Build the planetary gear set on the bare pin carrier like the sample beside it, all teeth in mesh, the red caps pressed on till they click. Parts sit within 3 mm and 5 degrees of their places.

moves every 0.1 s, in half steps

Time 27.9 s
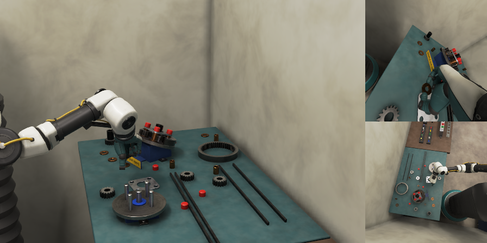C519 R454647566500600497500503600015t517525607i518567608m506544565r490540559l478540553e385608510

R547460403499514502500
R547460403500516500500r500501499l500501499
R545462402500516500500
R546462400500514500500
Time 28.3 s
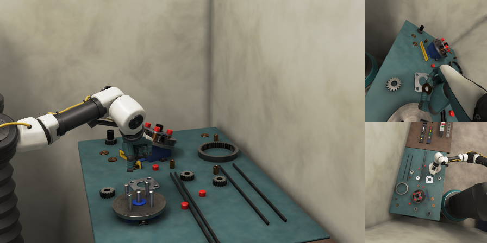C519 R463640547499600497510503599015t517525607i518567608m506544565r490541558l478541552e392593490

R548464401500514500500
R547470403501512498500
R545478408500510500500
R538492418500508500500
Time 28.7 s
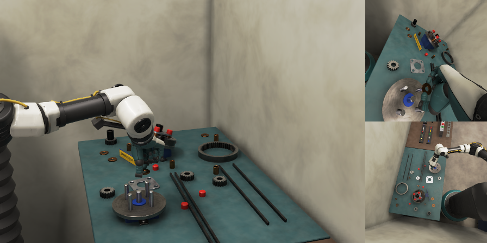C519 R472635528499600498518503598015t517525607i518567608m506544565r490542558l478541552e396578478

R531506433500506500500
R522522453
R513530473498502499500
R503526488
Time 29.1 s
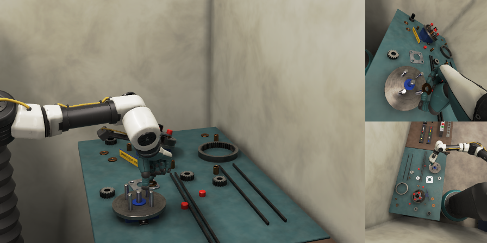C519 R476640519499600498520503598015t517525607i518567608m506544565r490542558l478541552e398577479

R501512498
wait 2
R497496501
hold
R496500498500502500500
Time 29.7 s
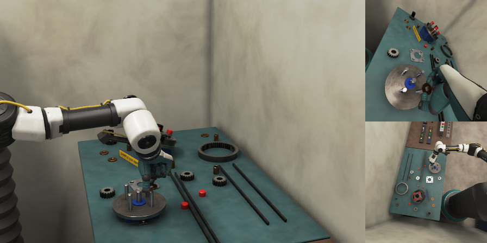C519 R476641519499600497520503598015t517525607i518567608m506544565r490542558l478541552e398578480

R496504498
R496508500
R497508503
R499508502
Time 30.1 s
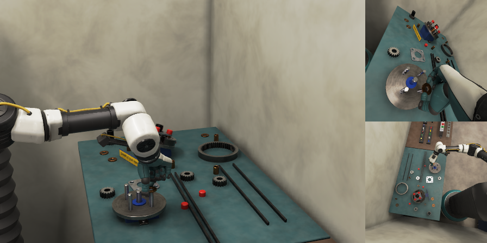C519 R476643519499600497521503598015t517525607i518567608m506544565r490542558l478541552e397579480

R500510500500500500500
R500514500502500510500
R501516498505500522500
R503518499505500531500
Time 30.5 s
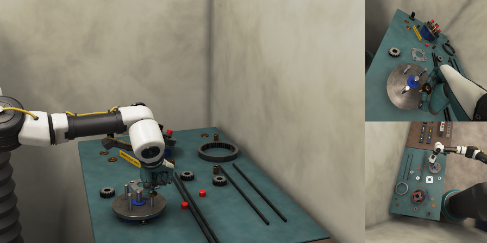C519 R476646518490600500520502598015t517526607i518567608m506544565r490542558l478541552e400583486

R503522499505500531500
R499526502505500522500
R497528503
R495524502
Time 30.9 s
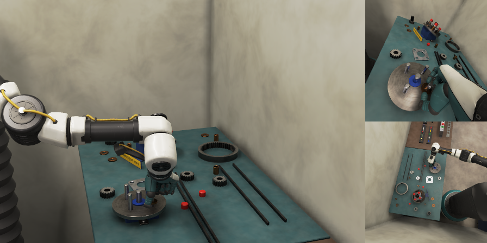C519 R476652519478597503520502598015t517526607i518567608m506544565r490542558l478541552e408585498

R496518500497500501500
R497508503
hold
R497496501
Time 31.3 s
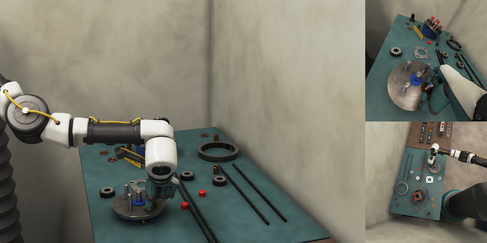C519 R476654519477597502520503598015t517526607i518567608m506544565r490542558l478541552e409585501

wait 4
R496496500
hold
hold
Rt500501500i500497499
Rt500499500i500499500
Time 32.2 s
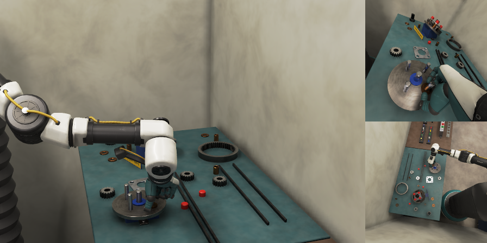C519 R476654519477597502520503598015t517526607i517567608m506544565r490542558l478541552e409585501

Rt500498500i500502500
Rt500495501i500505500
Rt500497500
Rm500499504r500499502l501498502
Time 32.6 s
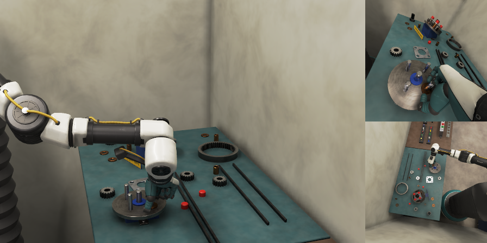C519 R476655518477597502520503598021t517522607i517571608m506544565r490542558l478541552e409585501

R497494501501500498500m500500506r500498503l500499504
Rm500500506r500499506
R496486500m500500505l500499502
R496468500m500500504l500500502
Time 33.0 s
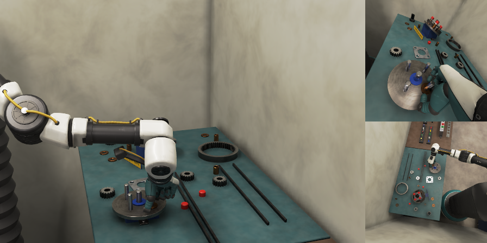C519 R476654518478597502520502598021t517522607i517572608m506543571r490540563l478540556e408585500

R496446500r500500502
R497428503r500500502l501500502
R491424520500496500500
R483430552501492498500
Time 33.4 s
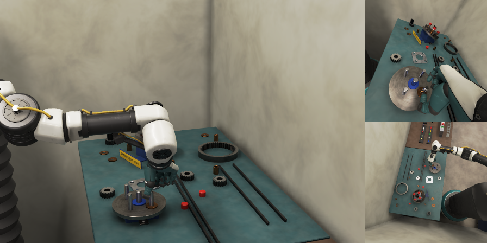C519 R476643519478598502519503598021t517522607i517572608m506544574r490540566l479540558e406583493

R475450583499486497500l500500501
R471470601500484496500
R470488612500480496500
R470498612501476494500
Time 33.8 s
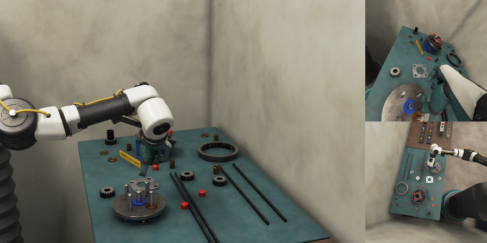C519 R471636536481598499509503600021t517522607i517572608m506544574r490540566l479540559e404587495

R470502612500472491500
R468504611500468491500
R468502611501464489500
R469502609502462490500
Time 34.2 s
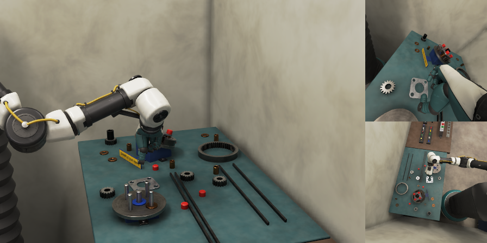C519 R466637558487599496489503599021t517522607i517572608m506544574r490540566l479540559e403596511

R468500608502462490500
R468502608502464490500
R468502608502466490500
R469502609504470491500
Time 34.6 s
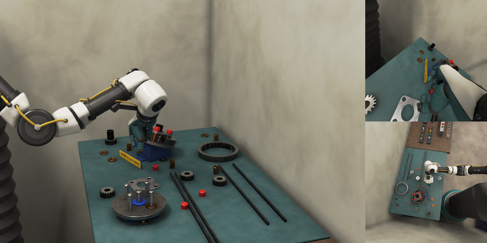C519 R461638578495600495465503594021t517522607i517572608m506544574r490540566l479540559e402601532

R470502607503472493500
R470502603503478493500
R471502597503482495500
R474500585502486496500
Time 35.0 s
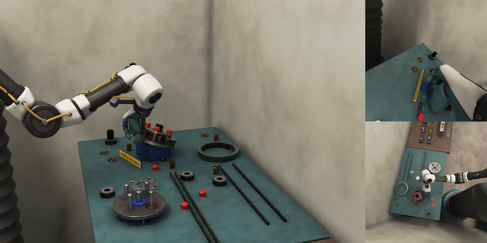C519 R456639598500600497451502587021t517522607i517572608m506544574r490540566l479540559e399601551

R479498574502490496500
R480500561501492498500
R487498542501494498500
R492498523
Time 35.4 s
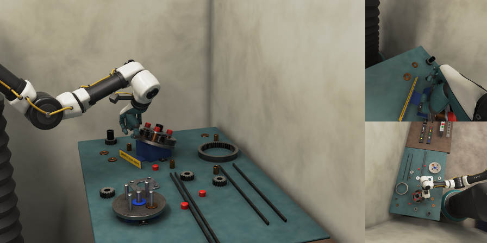C519 R452640611501600498446503584021t517522607i517572608m506544574r490540566l479540559e397599561

hold
hold
hold
hold
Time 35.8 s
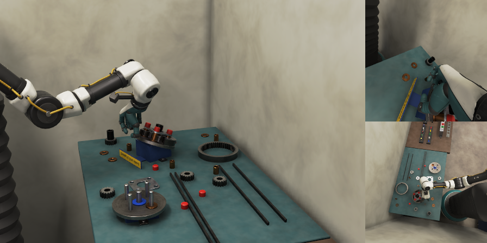C519 R452640612501600498445503584021t517522607i517572608m506544574r490540566l479540559e397599562

B496496506
B490489517
B483481529
B478474538
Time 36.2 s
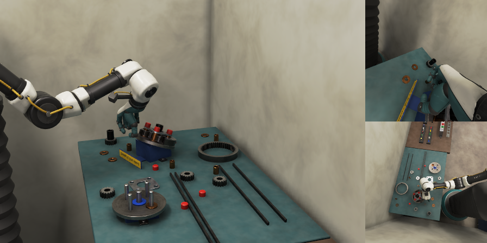C519 R450640613501600497442503581021t517522607i517572608m506544574r490540566l479540559e396599559

B474470544
B472468547
B472468547
B475471542
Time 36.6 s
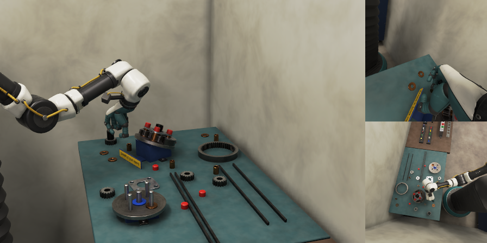C519 R441640610502600498431502573021t517522607i517572608m506544574r490540566l479540559e396599552

B480476535
B486483525
B492491514
hold
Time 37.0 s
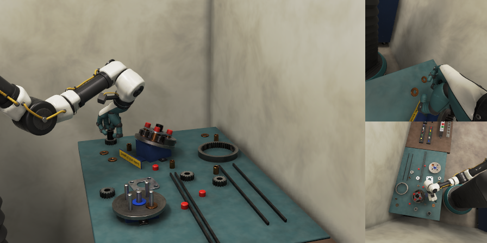C519 R436640609502600499426502567021t517522607i517572608m506544574r490540566l479540559e395599548

hold
hold
hold
R501496494
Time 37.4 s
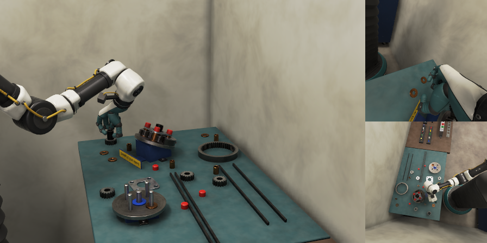C519 R436640611502600498426503567021t517522607i517572608m506544574r490540566l479540559e395599548

hold
hold
hold
hold
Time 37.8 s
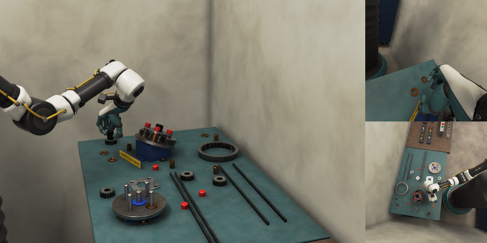C519 R436640610502600498426502567021t517522607i517572608m506544574r490540566l479540559e395599548

hold
hold
R498502499500492500500t499498500i499502500
R497512501500482500500
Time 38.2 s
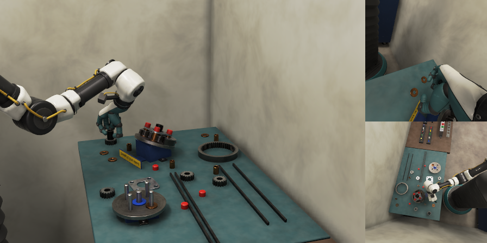C519 R436640610502600498425503566022t517521607i517573608m506544574r490540566l479540559e396599548

R497530503500474500500
R497548503501472498500
R497558503501476498500
R496560500499480497500
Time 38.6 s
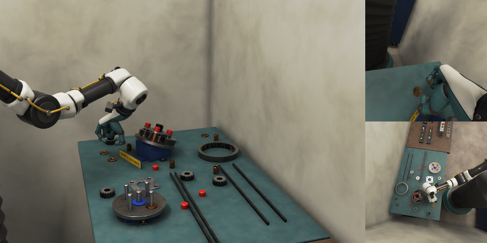C519 R436649611502600499415503552024t516520607i516574608m506544574r490540566l479540559e397595552

R496556500500484500500
R497550501500488500500
R497538501
R497528501
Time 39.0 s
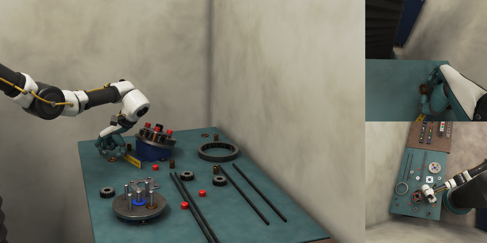C519 R436659611502600499411503545024t516520607i516574608m506544574r490540566l479540559e400590556

R498520499
R498514499
hold
R496502498
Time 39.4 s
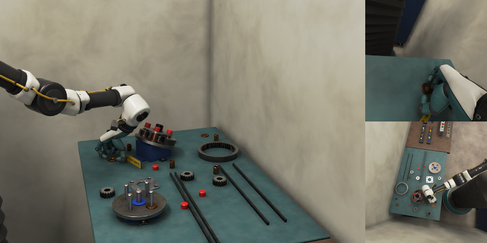C519 R436662611502600499411502545024t516520607i516574607m506544574r490540566l479540559e401588557

hold
hold
Rt501505500i501495501
hold
hold
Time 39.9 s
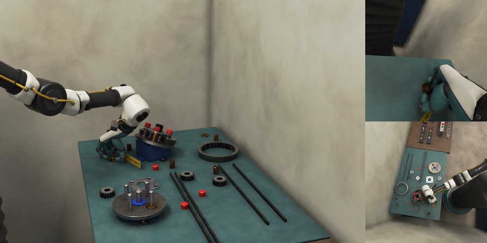C519 R436662611502600499411502545018t517524607i517569607m506544574r490540566l479540559e401588557

Rt500503500i500495501
hold
Rt500497500i500496501
Rt500500499i500499500
Rt500503498i500498499m500500497r500500497l500500498
R499494497t500503499
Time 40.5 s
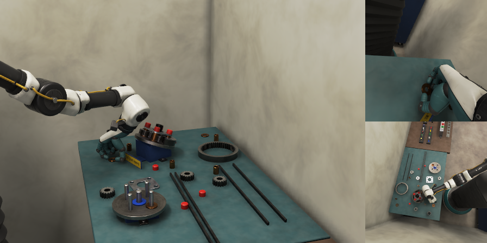C519 R436662611502600499411503545016t517524607i517566607m506544573r490540565l479540559e401588557

R498484499t500504499i500496499m500500497r500500497l501500497
R500468496i501495499m500500497r500500497
R502452486501502498500m500500497r500500497l501501498
R512446464500506500500m500500497r500500497l500500498
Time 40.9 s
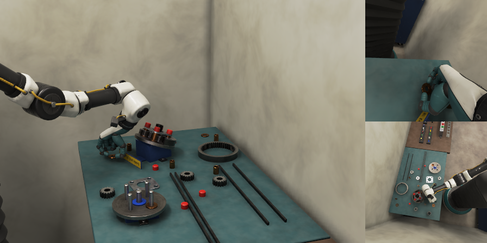C519 R437658610503600499411503545016t517525607i517567608m506544569r490540561l479540556e399592554

R524448438500510500500
R537456416498512499500m500500497r500501498l500500498
R541464402500514500500
R544470395500518500500
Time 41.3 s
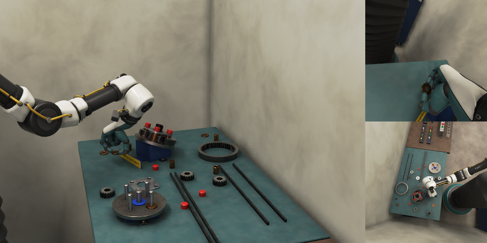C519 R443650596503600499414503552015t517525607i518567608m506544566r491541559l479540553e401599541

R547472394499522502500m500501499r499501499l500501499
R547474394499526502500
R546476396500528500500
R544476395500528500500
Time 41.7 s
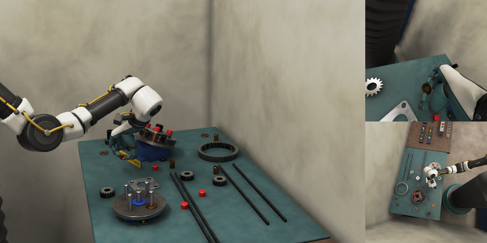C519 R452645575502600498424503565016t517525607i518567608m506545565r490542558l478541552e407602519

R546476396500528500500
R547474394500526500500
R547476394500524500500
R545476398500520500500
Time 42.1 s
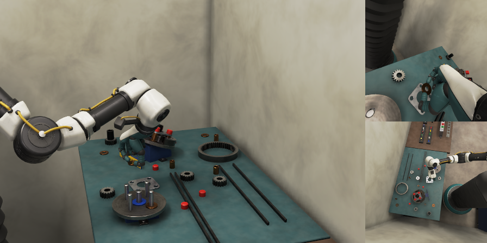C519 R461641555502600498437503577016t517525607i518567608m506545565r490542558l478541552e413596495

R542478405500516500500
R538484414500512500500
R532490427500510500500
R525500441500508500500
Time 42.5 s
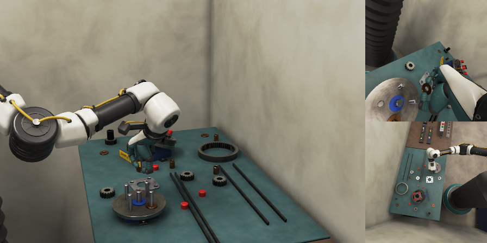C519 R469639538502600498444503583016t517525607i518567608m506545565r490542558l478541552e417586480

R517512457
R509514476500502500500
R502508490
hold
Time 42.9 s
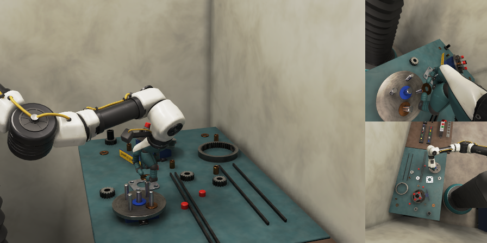C519 R472641532502600498446502584016t517525607i518567608m506545565r490542558l478541552e417584478

R497498501
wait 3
R499496502
hold
hold
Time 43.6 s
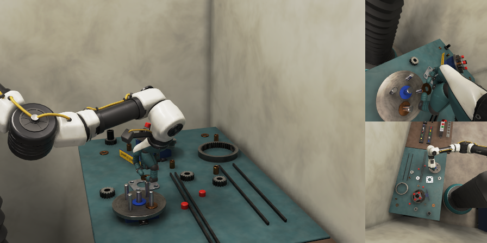C519 R472641532502600498446503584016t517525607i518567608m506545565r490542558l478541552e417585478

hold
R497502501498502499500
R497506503
R497510503
R499510502
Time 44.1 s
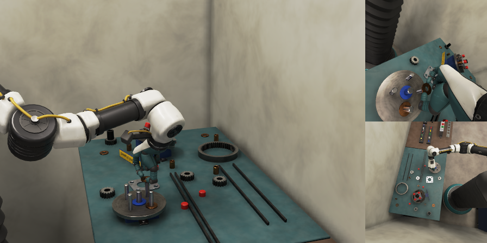C519 R472643532502600497447503584016t517525607i518567608m506545565r490542558l478541552e417586479

R499510502
R497510501
R500512500494500508500
R502516501487500518500
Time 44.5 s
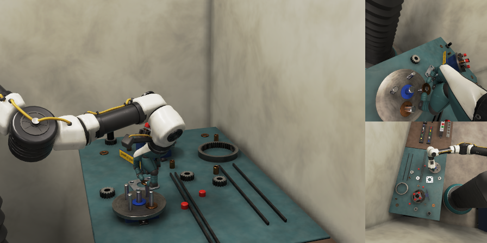C519 R472645532500600496447503584016t517525607i518567608m506545565r490542558l478541552e417587481

R503518503483500527500
R501522503483500527500
R499526502486500520500
R497528501
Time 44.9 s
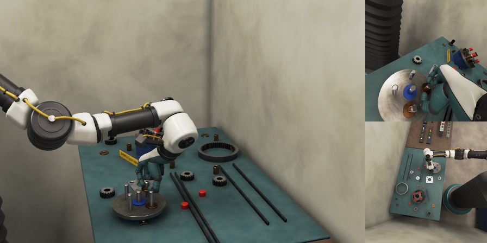C519 R472650532484598486446503584016t517525607i518567608m506545565r490542558l478541552e421588499

R496524500
R496518500
hold
R497500501
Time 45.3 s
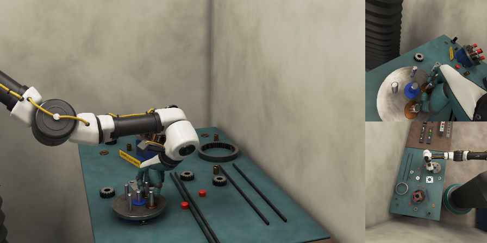C519 R472654532483597485446503584016t517525607i518567608m506545565r490542558l478541552e422588503

hold
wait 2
Rt500501500i500497499
Rt500501500i500499500
Rt500498500i500502500
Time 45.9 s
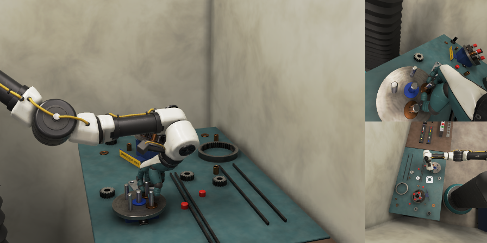C519 R472655532483597485446503584016t517525607i517567608m506545565r490542558l478541552e422588503

Rt500495499i500505500
hold
Rt499498500m500499504r500500502l500498502
Ri499501500m500499507l501498503
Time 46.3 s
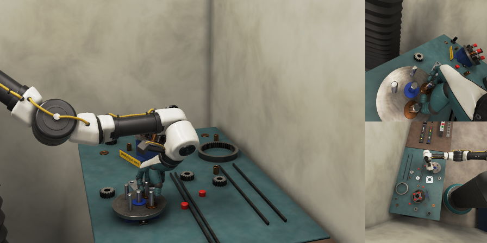C519 R472655532483597485446503584023t517520606i517572608m506544565r490541558l478541553e422588503

Rm500499507r500499506l501498503
R496486500t500501500m500500505l501500505
R496468500m500500503r500499505l500500504
R496444500r500500502
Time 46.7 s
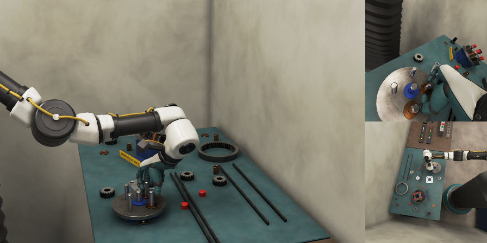C519 R472653532483597485446503584021t516521607i517572608m506543573r490540564l479539558e421589502

R496424500r500500502
R486422520
R469438552501500498500
R455462583
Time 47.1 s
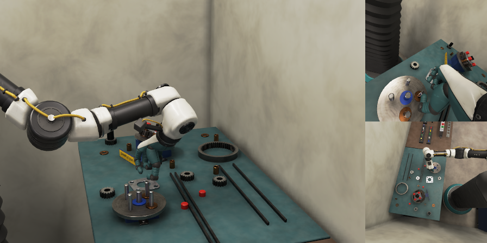C519 R470640536484598485446504584021t516522607i517572608m506543574r490540566l478539559e421588495

R448486597503500497500
R448502604504500495500
R446510603504500495500
R446512603504500495500
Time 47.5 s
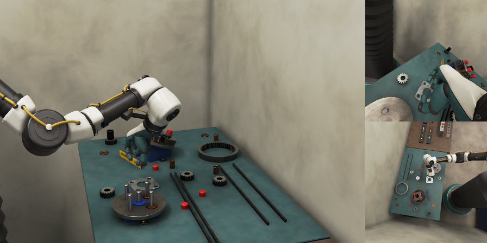C519 R461639555486598487446503584021t516522607i517572608m506543574r490540566l478539559e415595503

R446512603505500494500
R446514603506500492500
R446514603507500490500
R446512603507500490500
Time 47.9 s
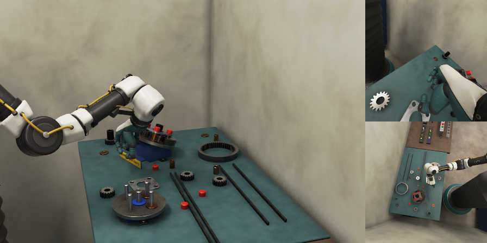C519 R451642575491599491446503584021t516522607i517572608m506543574r490540566l478539559e407602516

R446512603504500491500
R447512601504500491500
R447514601506500492500
R447514601506500492500
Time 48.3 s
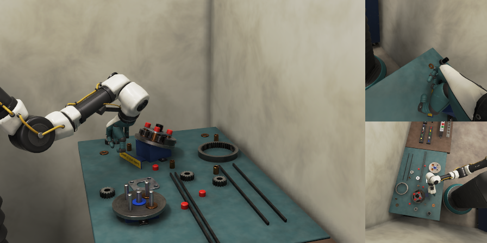C519 R442645595497600494446503584021t516522607i517572608m506543574r490540566l478539559e397605532

R446514603505500494500
R448512597503500495500
R452512590503500495500
R458516577
